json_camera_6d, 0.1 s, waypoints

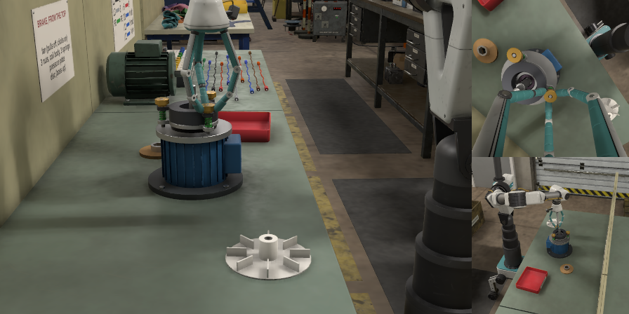R -53 -101 1174, 1 95 32, 37 30 -88, 22, tips 0 -16 198, 12 12 199, -18 6 199. Base. Camera 466, -1 -95 -32
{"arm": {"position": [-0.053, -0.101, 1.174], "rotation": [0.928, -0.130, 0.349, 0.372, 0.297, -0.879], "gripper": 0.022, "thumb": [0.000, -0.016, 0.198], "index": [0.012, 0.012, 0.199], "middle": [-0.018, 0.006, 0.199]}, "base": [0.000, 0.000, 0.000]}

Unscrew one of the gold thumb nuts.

{"arm": {"position": [-0.054, -0.101, 1.173], "rotation": [0.850, -0.180, 0.495, 0.527, 0.277, -0.804], "gripper": 0.007, "thumb": [0.000, 0.001, 0.192], "index": [-0.006, -0.010, 0.189], "middle": [0.012, 0.000, 0.188]}, "base": [0.000, 0.000, 0.000]}
